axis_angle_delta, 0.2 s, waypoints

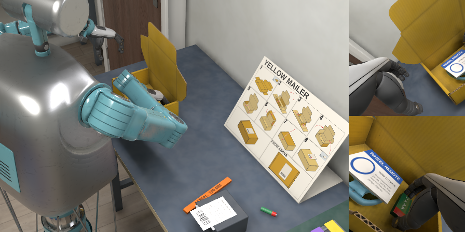R 474 -5 20, -1 -3 -100, 93 -38 0, 61, tips 15 7 124, 21 83 126, 4 83 126. L 526 256 154, 7 -10 -99, -92 37 -11, 71, tips 15 -4 124, 22 -90 126, 4 -89 125. Base. Camera -536 -921 1214, 58 47 -66, 63 -78 0

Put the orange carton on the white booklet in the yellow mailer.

right gripper: 7.2; thumb: 0.0 -0.4 0.0; index: 0.0 0.7 0.0; middle: 0.0 0.7 0.0
left gripper: 7.0; thumb: 0.0 0.0 0.0; index: 0.1 -0.1 0.0; middle: 0.0 0.0 0.0
base: 0.0 0.0 0.0
